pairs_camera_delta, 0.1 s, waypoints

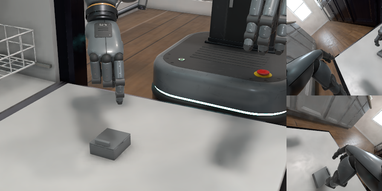R -60 -14 801, 1 91 41, 9 41 -91, 42, tips 17 6 124, 27 86 125, 6 44 75, -13 40 67. L 203 -102 661, -2 91 42, 45 -37 81, 96, tips 17 13 122, 29 -106 123, 6 -107 125, -18 -107 121. Camera 473, 2 -91 -42

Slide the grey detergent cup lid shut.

done
